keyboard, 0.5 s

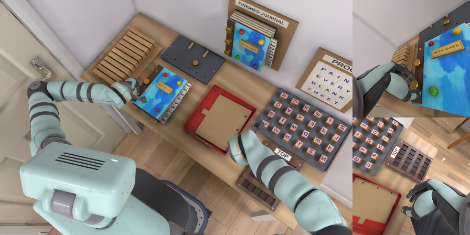R 74 867 228, -38 71 59, 39 71 -59, 20, tips 13 23 104, 20 56 105, 5 56 105. L -283 966 494, 1 100 -1, 4 -1 -100, 21, tips 13 -22 104, 20 -56 105, 6 -56 105. Base. Camera 1029, -12 92 36, 99 12 0

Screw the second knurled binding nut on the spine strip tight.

R> a1 L> f1 e46 x21 thumb 4 -35 -18 index -2 18 -7 middle -1 18 -10
